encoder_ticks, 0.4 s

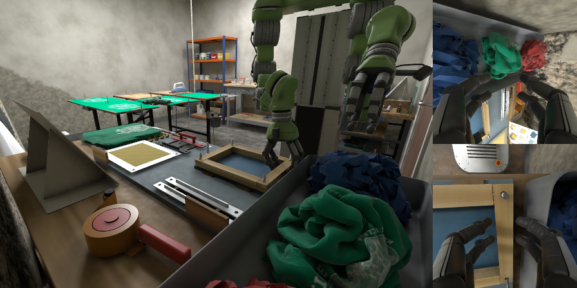R joints -36 6 31 74 136 135 77, 440 99 56, 0 13 -99, -1 99 13, 40, tips 18 -29 147, 18 27 147, -18 27 147, -18 -27 147. L joints 18 17 -6 141 131 149 -69, 520 290 253, 64 1 -76, 76 1 64, 49, tips 18 33 146, 18 -32 146, -18 -32 146, -18 33 146. Torso joints 745. Base. Camera 1051 349 356, -71 -62 -33, -66 75 -1
1634,2115,2404,2885,3591,3587,2928,40,18,-29,147,18,27,147,-18,27,147,-18,-27,147,2251,2239,1985,3654,3540,3738,1258,49,18,33,146,18,-32,146,-18,-32,146,-18,33,146,745,0,0,2048

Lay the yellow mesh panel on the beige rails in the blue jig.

1635,2107,2453,2881,3541,3657,2880,47,18,-32,147,18,32,147,-18,32,147,-18,-32,147,2251,2238,1985,3654,3540,3737,1259,49,18,33,147,18,-33,146,-18,-33,146,-18,33,146,745,0,0,2048
